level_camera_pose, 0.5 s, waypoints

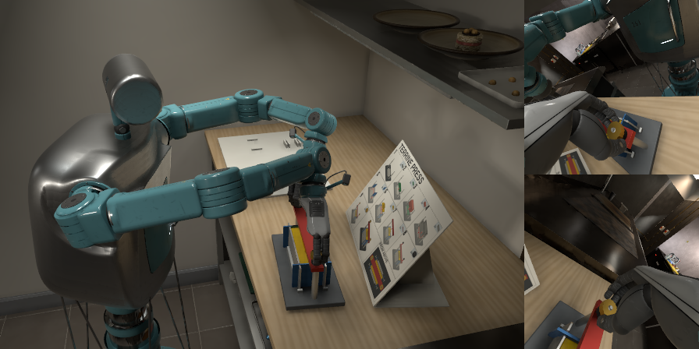R 131 734 904, 1 100 0, -2 0 -100, 29, tips 14 23 125, 24 67 125, 6 67 125. L 103 737 1155, 0 100 1, 44 -1 90, 28, tips 16 -25 124, 25 -68 126, 7 -68 126. Base. Camera 893, 0 50 87, 100 0 0
R533684476501600500498500400029t500500500i500500500m500500500 L526684539500600501544499590028t500500500i500500500m500500500 B500500500

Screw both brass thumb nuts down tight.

R532683476500600500582500443036t501498500i500504501m500505500 L526684539500600500449500586037t500504500i499495499m500495498 B500499500
